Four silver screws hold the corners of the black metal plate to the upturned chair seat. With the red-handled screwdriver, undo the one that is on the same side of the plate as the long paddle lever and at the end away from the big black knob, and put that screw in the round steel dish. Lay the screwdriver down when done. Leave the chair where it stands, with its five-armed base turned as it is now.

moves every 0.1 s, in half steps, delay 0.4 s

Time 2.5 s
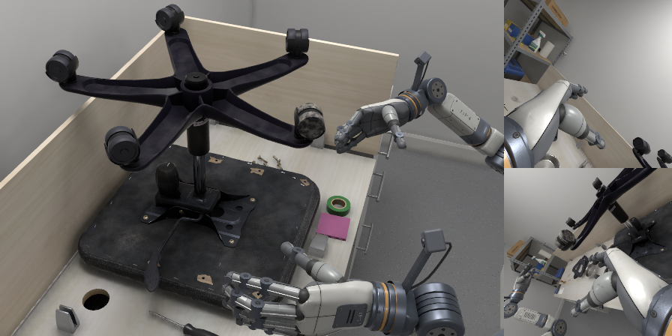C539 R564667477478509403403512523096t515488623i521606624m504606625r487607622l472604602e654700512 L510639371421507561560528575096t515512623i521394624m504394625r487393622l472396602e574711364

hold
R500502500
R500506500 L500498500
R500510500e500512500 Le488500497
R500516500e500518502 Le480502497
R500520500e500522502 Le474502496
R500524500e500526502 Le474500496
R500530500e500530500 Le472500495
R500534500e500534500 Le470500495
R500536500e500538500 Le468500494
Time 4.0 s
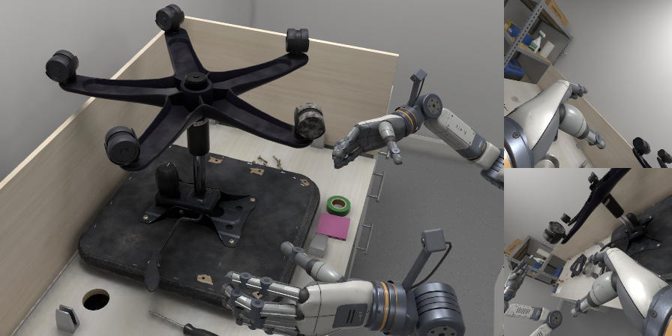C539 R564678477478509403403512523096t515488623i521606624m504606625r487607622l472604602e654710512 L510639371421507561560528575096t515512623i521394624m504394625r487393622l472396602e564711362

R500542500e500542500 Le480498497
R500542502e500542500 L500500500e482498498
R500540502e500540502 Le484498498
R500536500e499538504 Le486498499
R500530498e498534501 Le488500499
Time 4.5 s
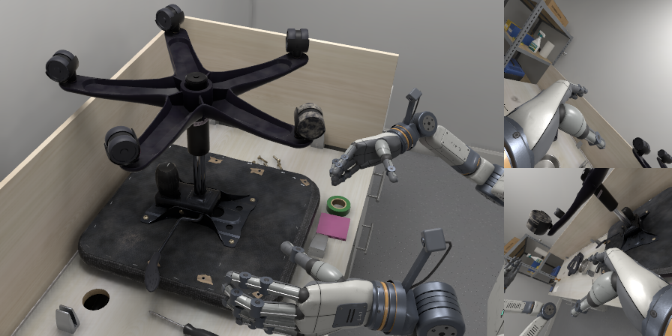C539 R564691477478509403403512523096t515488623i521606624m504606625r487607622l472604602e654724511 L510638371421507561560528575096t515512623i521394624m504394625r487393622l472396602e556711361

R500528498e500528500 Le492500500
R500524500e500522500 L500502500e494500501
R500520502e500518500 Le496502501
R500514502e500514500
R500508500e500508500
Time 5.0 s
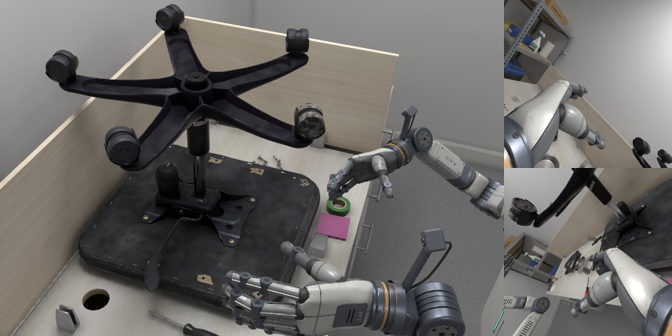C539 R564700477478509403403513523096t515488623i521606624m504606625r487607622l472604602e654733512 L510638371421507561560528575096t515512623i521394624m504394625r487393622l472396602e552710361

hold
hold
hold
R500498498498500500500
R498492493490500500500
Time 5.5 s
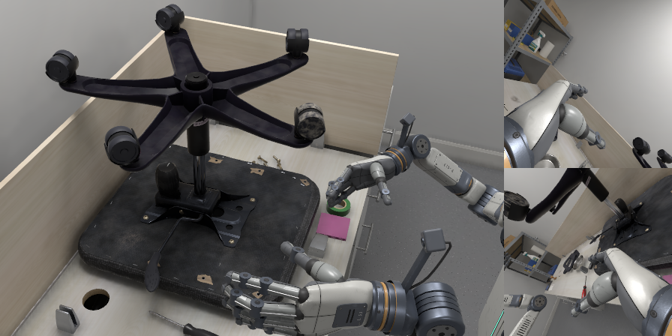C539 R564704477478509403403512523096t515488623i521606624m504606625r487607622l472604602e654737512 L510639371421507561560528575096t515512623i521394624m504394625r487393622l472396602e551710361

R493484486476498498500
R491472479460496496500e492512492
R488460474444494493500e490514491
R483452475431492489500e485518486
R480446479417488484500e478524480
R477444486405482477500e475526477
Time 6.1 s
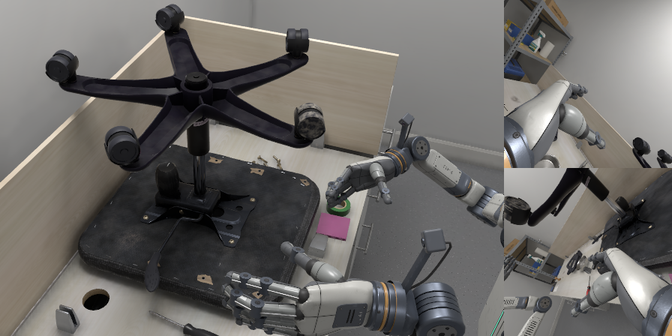C539 R564702475479501402403515521096t515488623i521606624m504606625r487607622l472604602e653738511 L510639371421507561560528575096t515512623i521394624m504394625r487393622l472396602e551710361

R471450493396478470500e474528473
R461462501388472462500e470528470
R452480505381466455500e469528468
R440502502377460445500
R433530490379454440500
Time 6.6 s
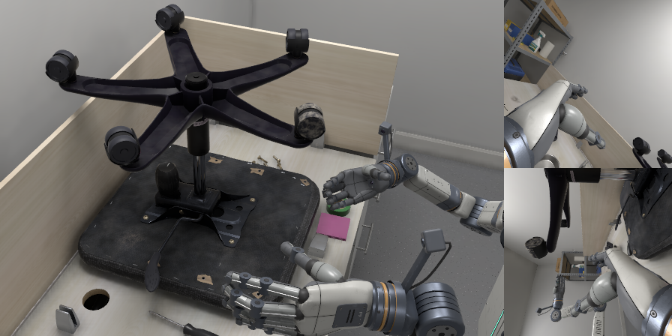C539 R558685470484432428407534489096t515488623i521606624m504606625r487607622l472604602e647745505 L510639371421507561560528575096t515512623i521394624m504394625r487393622l472396602e551710361

R429554468380450434500
R432574442386448429500
R441590413392446426500
R459598391403448425500
R480598372416450422500e467508467
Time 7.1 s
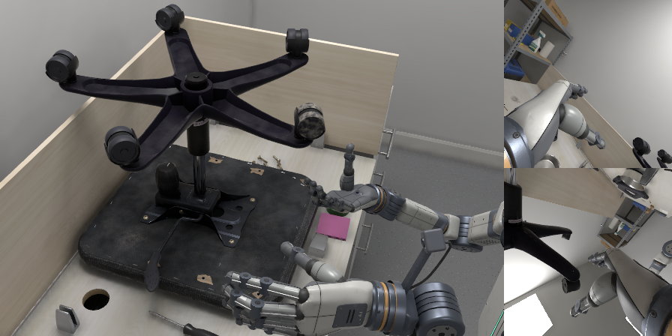C539 R544683473458410508434524429096t515488623i521606624m504606625r487607622l472604602e639751498 L510639371421507561560528575096t515512623i521394624m504394625r487393622l472396602e551710361

R501594360426452422500e465502475
R521584365439458428500e469502476
R535572375453462433500e473502475
R544560387463466442500e477500478
R547546409473474452500e481498483
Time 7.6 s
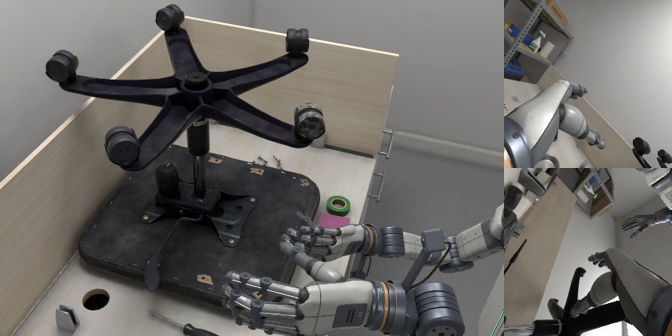C539 R528709450406486532474468409096t515488623i521606624m504606625r487607622l472604602e629756486 L510639371421507561560528575096t515512623i521394624m504394625r487393622l472396602e551710361

R542536430483480461500e485498486
R532522454490486473500e488498491
R518512476493492486500
R506504491497496495500
hold
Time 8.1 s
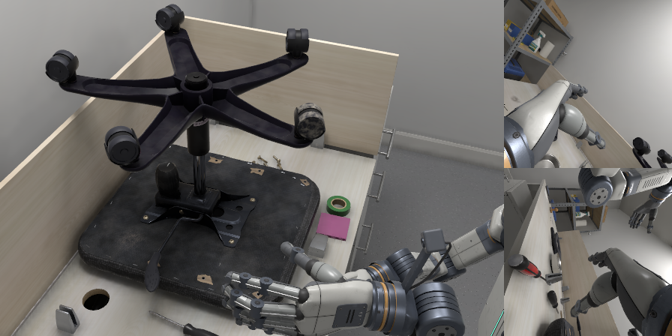C539 R538731414414550491475444421096t515488623i521606624m504606625r487607622l472604602e621756479 L510639371421507561560528575096t515512623i521394624m504394625r487393622l472396602e551710361

hold
hold
R500500500
Rt500501500i500499500m500499500r500499500l500499500
R500502500503498497500t500512501i500488501m500488500r500488500l500491505
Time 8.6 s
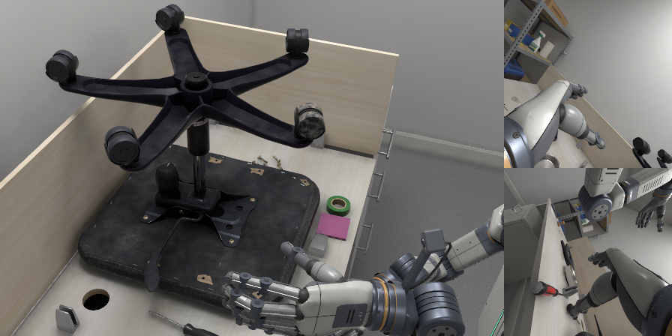C539 R542733409420558485474443422096t515488623i521606624m504606625r487607622l472604602e620756478 L510639371421507561560528575096t515512623i521394624m504394625r487393622l472396602e551710361

R500502500506492491500t500511501i500487501l500492504
R498504500510486486500t500515501i500487501m500488500r500489500
R496508499513480481500t500513500i500488500m500488500r500488500l501490504
R497508497515476479500t500513500i500489500m500488500r500488500l500487502
R496508499516476477500t500512500i500490500m500488500r500488500l500487501
R496508499516476477500t500502500i500501500m500499500r500494500l500495500
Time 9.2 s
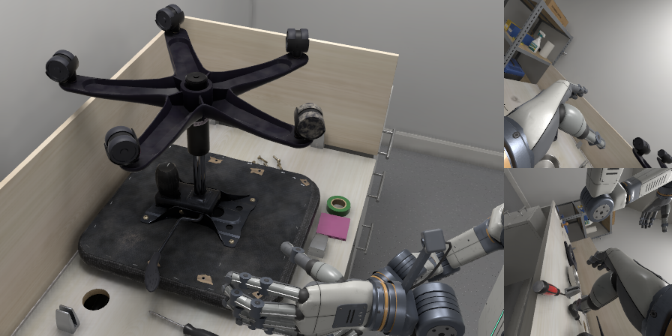C539 R542734409424563483475448418078t515500624i521592626m504594625r488595622l472595607e616753481 L510639371421507561560528575096t515512623i521394624m504394625r487393622l472396602e551710361

R497508497516476477500t500509499i500496499m500498499r500495500l500498499
R497508495516476477500t500502500i500496500m500495500r500496500l500499500
R497510495516476477500t500503500i500495500m500495500
R495512495516478475500m500496500
R495516495515482471500t500511499i500495500
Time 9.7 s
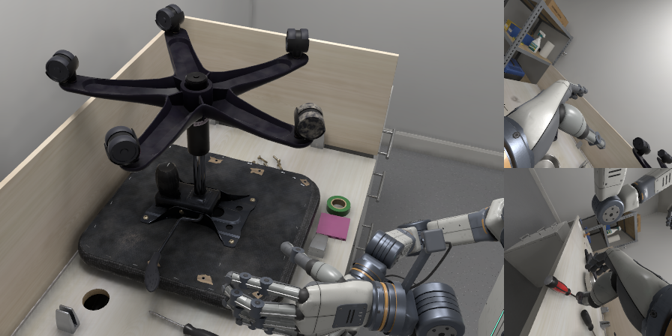C539 R542737408443580479486465407054t515514624i521582626m504583625r488580622l473581609e603740488 L510639371421507561560528575096t515512623i521394624m504394625r487393622l472396602e551710361

R495522495512488468500t500501500i500498500
R493526494509492465500t500498500i500501500
R493528494509496465500i500502500
R493530494508498467500
R495526495507498473500t500499500
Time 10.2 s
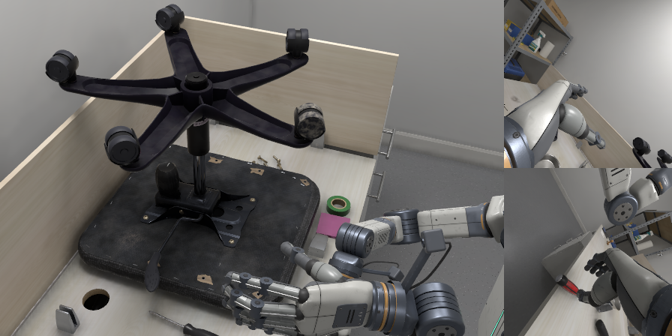C539 R541741407466592482496479402040t515521624i521575626m504577625r488577622l473580609e594732485 L510639371421507561560528575096t515512623i521394624m504394625r487393622l472396602e551710361

R497520497505498479500
R497512497503500486500
hold
hold
hold
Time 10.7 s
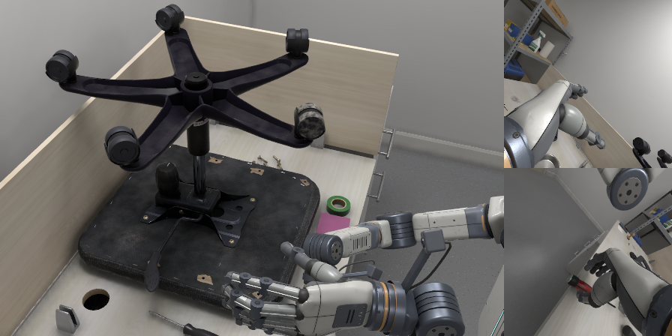C539 R541749406496599487495487401045t515517624i521577626m504577625r488577622l473580609e588727477 L510639371421507561560528575096t515512623i521394624m504394625r487393622l472396602e551710361

R500504502
R500508502
R500510500
R500512500
R500512500
R500512500
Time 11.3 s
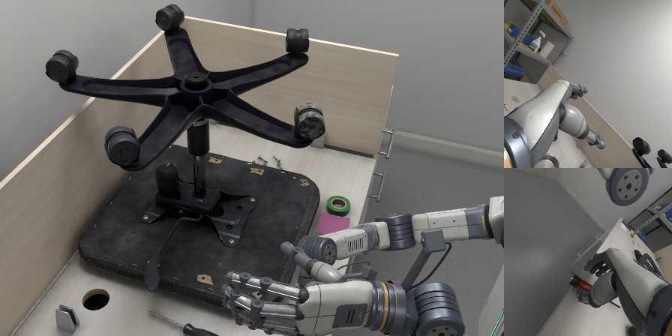C539 R541750406500599488494488401045t515517624i521577626m504577625r488577622l473580609e587727475 L510639371421507561560528575096t515512623i521394624m504394625r487393622l472396602e551710361

R500512500
R500512500
R500510500
R500510500
R500510500
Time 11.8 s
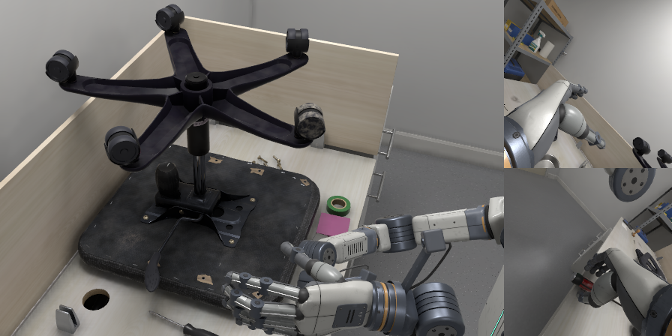C539 R541753406500599488494488401045t515517624i521577626m504577625r488577622l473580609e588728475 L510639371421507561560528575096t515512623i521394624m504394625r487393622l472396602e551710361

R500506500
R500500500
hold
hold
hold
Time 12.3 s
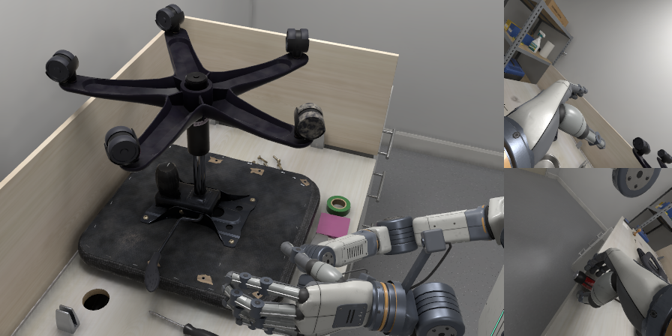C539 R541755406499599488494488401045t515517624i521577626m504577625r488577622l473580609e588729475 L510639371421507561560528575096t515512623i521394624m504394625r487393622l472396602e551710361

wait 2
Rt500505500i500495500m500496500r500495500l500496500
hold
Ri500495500m500496500r500495500l500496500
Rt500504500i500494500m500496500r500495500l500496500
Rt500503500i500495500m500496500r500495500l500496500
Rt500503500i500494500m500496500r500495500l500496500
R500502500t500504500i500494500m500496500r500495500l500495500
Rt500504500i500494500m500496500r500495500l500495500
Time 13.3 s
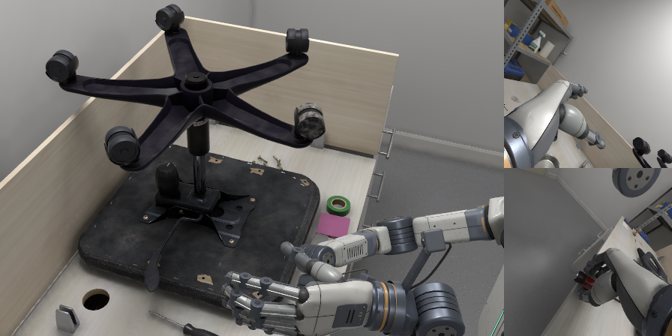C539 R541755406500599488494488401036t515521624i521571626m504573625r488572622l473575609e588729475 L510639371421507561560528575096t515512623i521394624m504394625r487393622l472396602e551710361

Rt500504500i500494500m500496500r500494500l500495500
Rt500499500i500498500m500496500r500494500l500495500
Rm500496500r500500499l500495500
Ri500500499m500496500r500501499l500494500
Rm500496500l500494500
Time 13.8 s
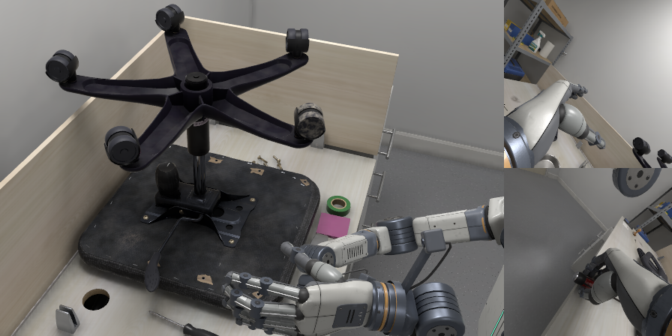C539 R541756406500599488494488401025t515525624i521563626m504567625r488565622l472569609e588729475 L510639371421507561560528575096t515512623i521394624m504394625r487393622l472396602e551710361

Rm500495500l500494500
Rt500508499i500495499m500499500l500498500
Rt501520495i499489497m500497498r500498500
Rt502531489i499484494m500494496r500497499
Rt503531488i499484494m500492496
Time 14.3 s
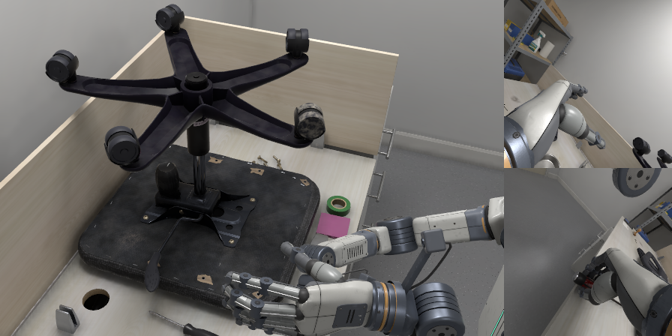C539 R541756406500599488494488401023t516524624i521562625m504562625r487564621l472560609e588729475 L510639371421507561560528575096t515512623i521394624m504394625r487393622l472396602e551710361

Ri499482493m500490496r501496499l500499500
Rt502529489i499481493
Ri500481493
R500498500
R500490500e502492500 L500492500e500492500
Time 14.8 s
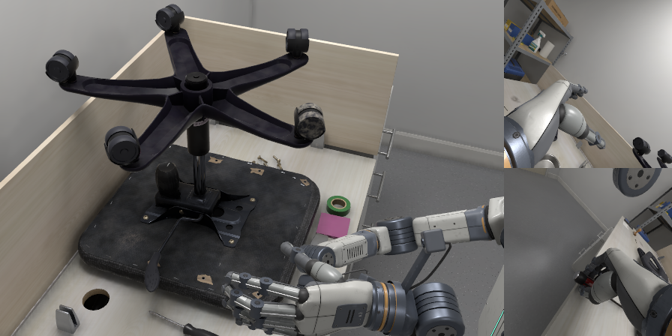C539 R541756406500599488494488401018t516528624i521561625m504562625r487563621l472558609e588729475 L510639371421507561560528575096t515512623i521394624m504394625r487393622l472396602e551710361

R500476500e502478500 L500476500e500476500
R500462500e500464500 L500462500e500462500
R500450500e498456501 L500452500e498450500
R500450500e498456501 L500450500e498450500
R500458500e500460500 L500458500e500458500
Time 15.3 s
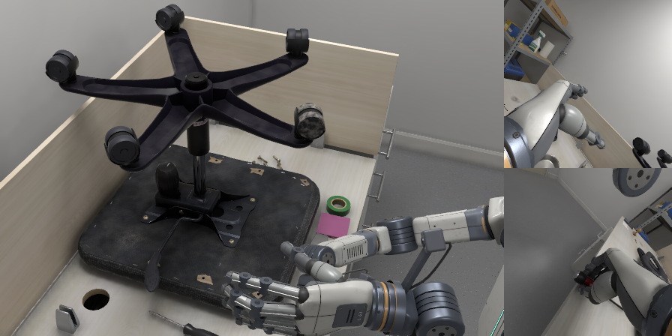C539 R541755406500599488494488401018t516528624i522561625m503561625r488562621l472557609e589729475 L510638371421507561560528575096t515512623i521394624m504394625r487393622l472396602e551709361

R500460500e502460500 L500462500e500460500
R500460500e502460500 L500460500e500460500
R500458500e502460500 L500458500e500458500
R500460500e502460500 L500460500e500460500
R500466500e502462500 L500466500e502466500
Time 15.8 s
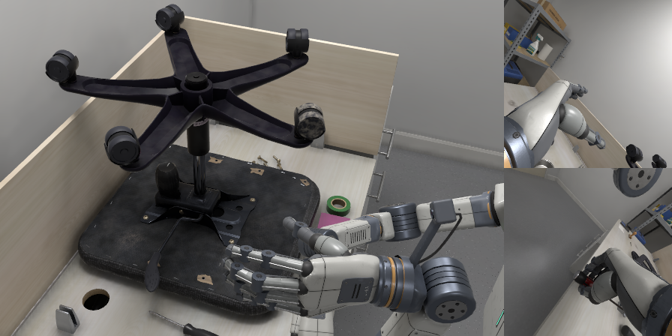C539 R541742406499599488494488401018t516528624i522561625m503561625r488562621l472557609e588715475 L510625371421507561560528575096t515512623i521394624m504394625r487393622l472396602e551695361

R500478500e504470501 L500478500e502478500
Re504486501
hold
hold
hold
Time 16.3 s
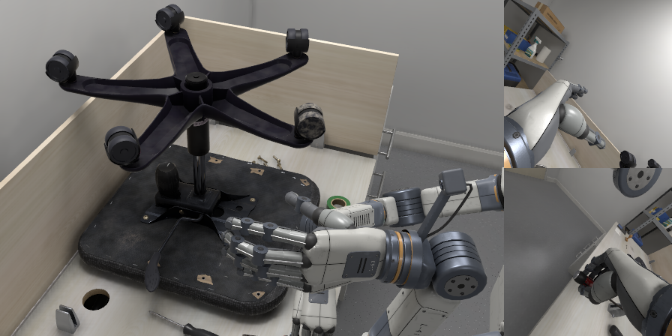C539 R541732406499599488494488401018t516528624i522561625m503561625r488562621l472557609e588705475 L510615371421507561560528575096t515512623i521394624m504394625r487393622l472396602e551686361

hold
R498492508494504499500t500529489m501491496r500497499
R494484517489508495500
R491478529484514490500
R490474534479518487500
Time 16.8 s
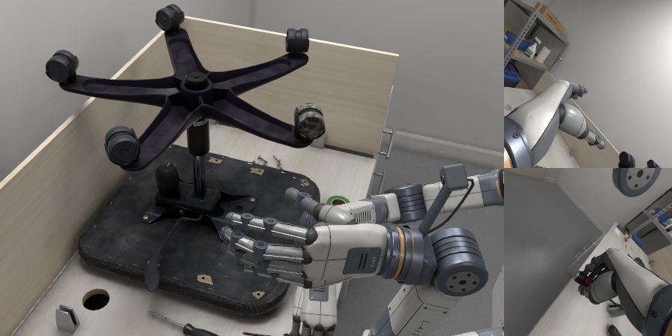C539 R541732406500599488494488401018t516528624i522561625m503561625r488562621l472557609e589705475 L510615371421507561560528575096t515512623i521394624m504394625r487393622l472396602e551686361

R487472538477522486500
R486470540475524486500
R488468542475522486500
R488468542475522486500
R486470542475524486500
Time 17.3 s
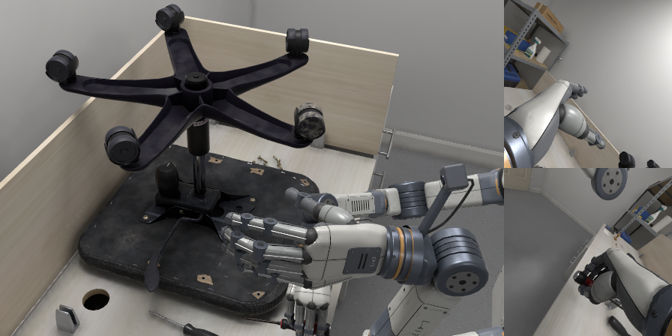C539 R539726412505596474481475405018t516528624i522561625m504561625r488562621l472557609e591707479 L510615371421507561560528575096t515512623i521394624m504394625r487393622l472396602e551686361

R486470542475524486500
R488470540475522486500
R488470540475522486500
R488470540475522486500
R488470542475524486500
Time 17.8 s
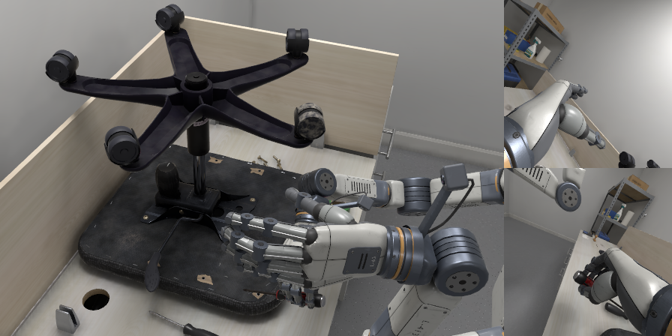C539 R536718422508586450457458420018t516528624i522561625m504561625r488562621l472557609e597710486 L510615371421507561560528575096t515512623i521394624m504394625r487393622l472396602e551686361

R486472542475522486500
R483474543475522486500
R480480547477522486500
R476484550475524486500
R469488552475524486500
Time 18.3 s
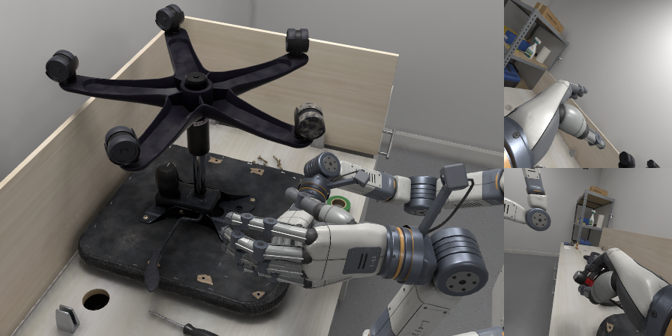C539 R532709433505571430436448443018t516528624i522561625m504561625r488562621l472557609e603713491 L510614371421507561560528575096t515512623i521394624m504394625r487393622l472396602e551686361

R466492555475522486500
R463496557475522486500
R461498556475524486500
R461498556475524486500
R461496558475522486500
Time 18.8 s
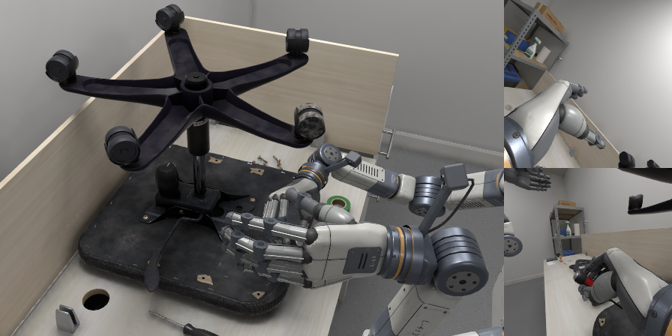C539 R526703445497552415420447471018t516528624i522561625m504561625r488562621l472557609e607716493 L510614371421507561560528575096t515512623i521394624m504394625r487393622l472396602e551686361

R461496556475522486500
R461496556477524486500
R463496557477524486500
R464496555475524486500e496492507
R462498553475524486500
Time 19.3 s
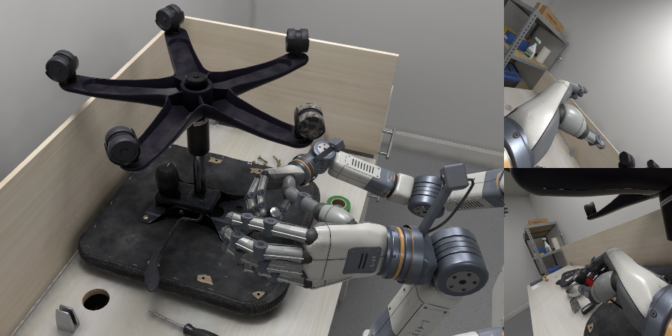C539 R514702463482529406410457504018t516528624i522561625m504561625r488562621l472557609e607715493 L510614371421507561560528575096t515512623i521394624m504394625r487393622l472396602e551686361

R461502548475522486500
R465506535477520486500
R470512522481520487500
R476514513486516490500
R485516504491510494500
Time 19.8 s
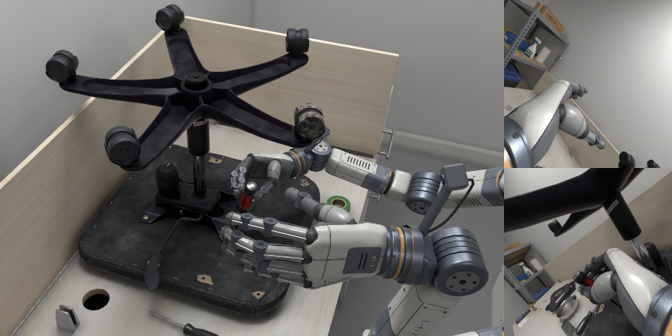C539 R503701477464510407409473533018t516528624i522561625m504561625r488562621l472557609e605713493 L510614371421507561560528575096t515512623i521394624m504394625r487393622l472396602e551686361

R494510501
R500504500498502500500
hold
R500500500
hold
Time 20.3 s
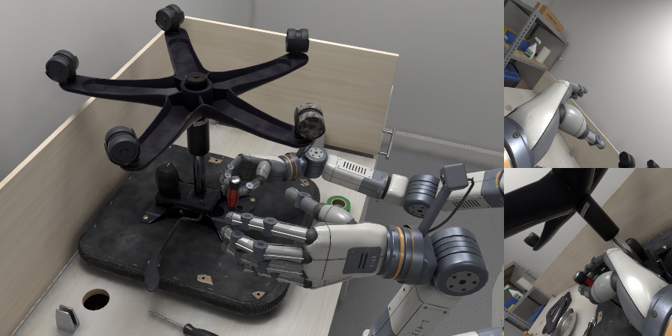C539 R497703481454503411412485545018t516528624i522561625m504561625r488562621l472557609e604714491 L510614371421507561560528575096t515512623i521394624m504394625r487393622l472396602e551686361

Re503494513
Re508488527
Re507484531
R500498500e506484526
Re504482526
Re504480524
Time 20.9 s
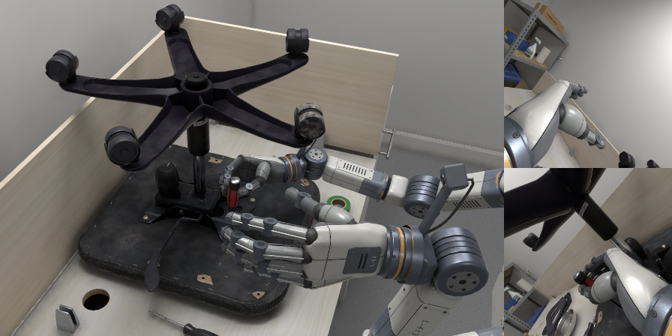C539 R498703481453502412412485546018t516528624i522561625m504561625r488562621l472557609e604714492 L510615371421507561560528575096t515512623i521394624m504394625r487393622l472396602e551686361

Re503480521
Re502482519
hold
hold
R500498500t500529489i498481492m501491496r499497499
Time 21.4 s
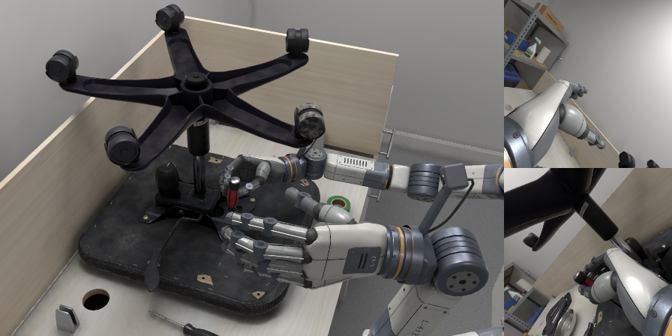C539 R498703481453502412412485546018t516528624i522561625m504561625r488562621l472557609e606709499 L510614371421507561560528575096t515512623i521394624m504394625r487393622l472396602e551686361

hold
hold
R498506500499500498500
R496512501496500493500
R496514501494500490500
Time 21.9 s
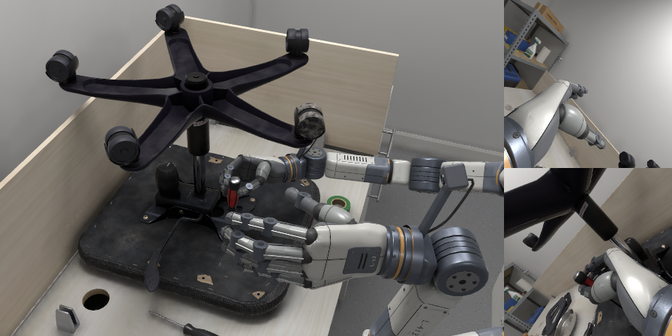C539 R498704481453502412412485546018t516528624i520561625m504561625r487562621l472557609e607707502 L510614371421507561560528575096t515512623i521394624m504394625r487393622l472396602e551686361

R498512501494500490500
hold
R500504500
hold
hold
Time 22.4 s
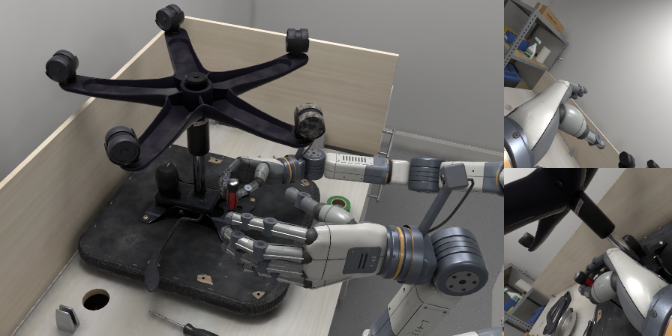C539 R497705481453502411412490546018t515528624i519561625m504561625r487561621l472557609e606707501 L510614371421507561560528575096t515512623i521394624m504394625r487393622l472396602e551686361

hold
R498498500e498506493
R499500498e496508491
R499502498e498508491
R498504500
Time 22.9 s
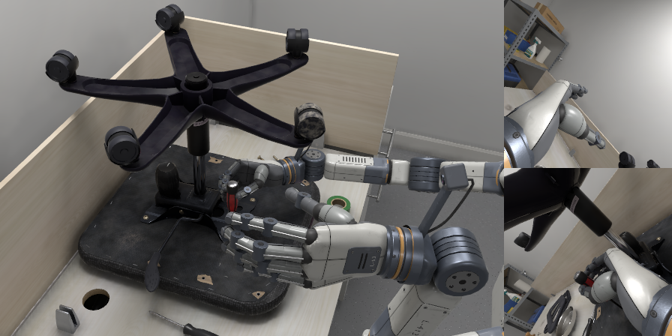C539 R497707481453501412412493546018t515528624i519561625m504561625r487561621l472557609e606707501 L510614371421507561560528575096t515512623i521394624m504394625r487393622l472396602e551686361

R500504500
R500504500
R500504500
R500504500
R500506500
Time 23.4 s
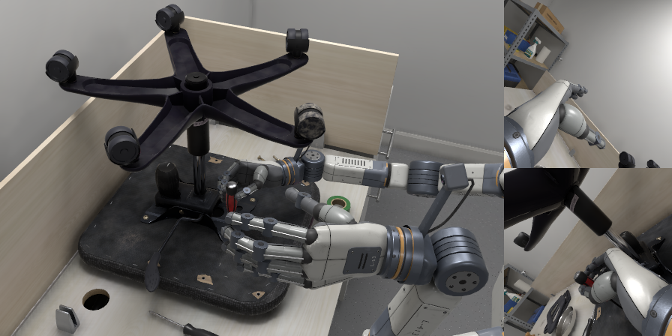C539 R496707481453501412412493546018t515528624i519561625m504561625r487561621l472557609e606708500 L510615371421507561560528575096t515512623i521394624m504394625r487393622l472396602e551686361

hold
R500506500
R500508500
R500500500
hold
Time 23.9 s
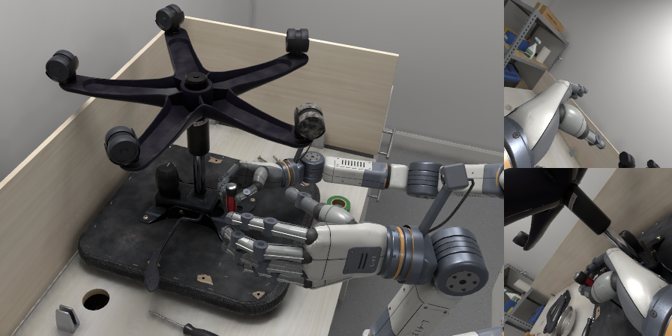C539 R496708481453501411412493546018t515528624i519561625m504561625r487561621l472557609e605709499 L510614371421507561560528575096t515512623i521394624m504394625r487393622l472396602e551686361

Rt499528490m501492497
hold
hold
hold
R509502506494500507500
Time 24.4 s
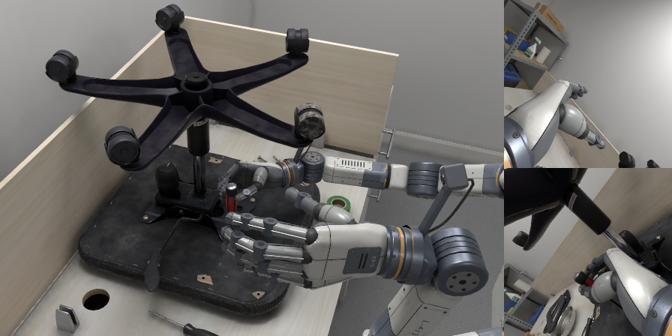C539 R496708481453501411412493546018t515528624i519561625m505561625r487561621l472557609e605709499 L510614371421507561560528575096t515512623i521394624m504394625r487393622l472396602e551686361

R516504512489500512500
R517506514488500514500
R516506512490500514500
R510506509494500509500
hold
R500502500
hold
